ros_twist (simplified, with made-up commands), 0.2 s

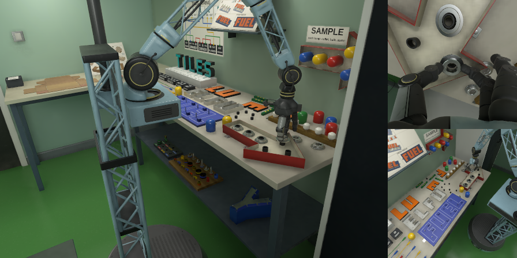R 631 -202 78, 0 -1 -100, 82 57 -1, 39, tips 0 -33 175, 30 95 176, 0 30 178, -30 95 177. Camera -162 -1074 630, 34 84 -42, 92 -39 -4

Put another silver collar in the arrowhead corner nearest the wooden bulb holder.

twist: {linear: {x: 0.004, y: -0.001, z: -0.024}, angular: {x: 0.00, y: 0.00, z: 0.00}}
gripper: {position: 0.025}
thumb: {thumb_x: 0.000, thumb_y: 0.000, thumb_z: 0.000}
index: {index_x: 0.000, index_y: 0.000, index_z: 0.000}
middle: {middle_x: 0.000, middle_y: 0.000, middle_z: 0.000}
ring: {ring_x: 0.000, ring_y: 0.000, ring_z: 0.000}
